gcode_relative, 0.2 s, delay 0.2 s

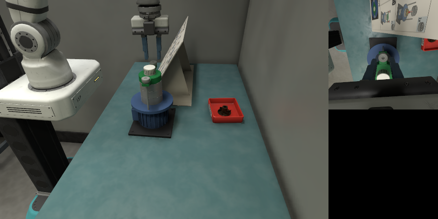R 434 39 238, 0 0 -100, 100 8 0, 31. Base. Camera 581 -628 491, -14 81 -57, 99 15 -3

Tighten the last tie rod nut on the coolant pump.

G91 G1 X-0.1 Y0.3 Z-1.2
